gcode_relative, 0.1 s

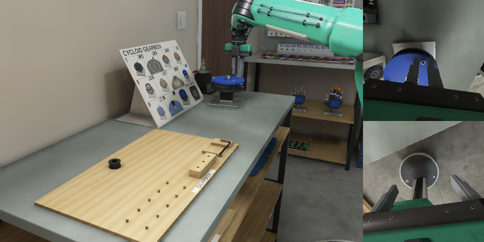R 347 -140 377, 0 1 -100, 0 -100 -1, 110. L 666 -135 134, 0 0 -100, -99 -16 0, 18. Base. Camera -23 1126 403, 59 -74 -33, -78 -62 0

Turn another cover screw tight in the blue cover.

T2 G91 G1 X0.8 Y-0.3 Z-0.8
